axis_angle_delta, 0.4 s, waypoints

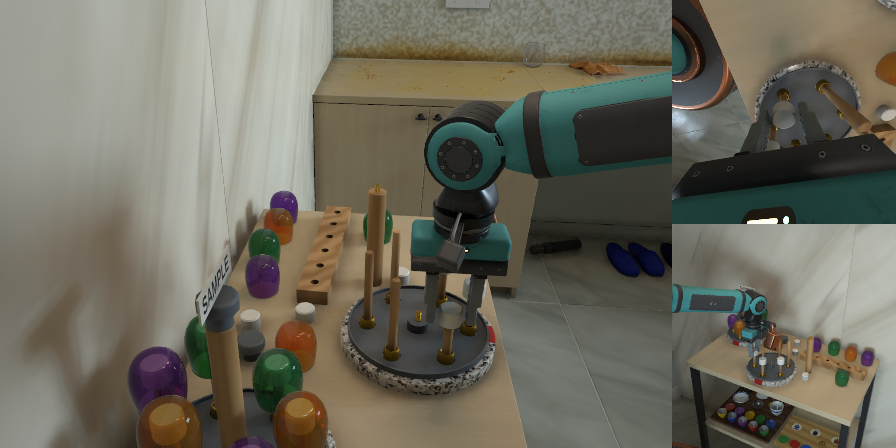R 499 -207 880, 0 0 -100, 100 -6 0, 40. Camera 620 371 1316, 4 -88 -47, -100 -4 0

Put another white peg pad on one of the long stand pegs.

position: 1.1 -0.6 5.0
